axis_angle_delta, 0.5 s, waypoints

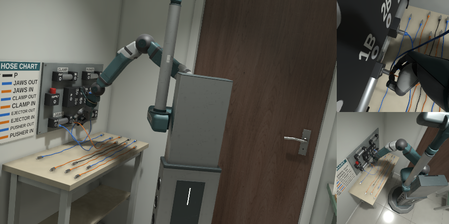R 310 569 139, -28 69 -67, 62 -41 -68, 0, tips 18 36 106, 19 56 108, 7 45 63. Base. Camera -1550 427 602, 97 -19 -18, -17 -97 15

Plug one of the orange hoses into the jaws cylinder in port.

position: -0.1 -0.2 -0.1; rotation: -0.80 -0.51 -0.32 0.2; gripper: 0.1; thumb: 0.0 -0.2 0.0; index: 0.0 0.2 0.0; middle: 0.0 -0.1 0.1
base: 0.0 0.0 0.0
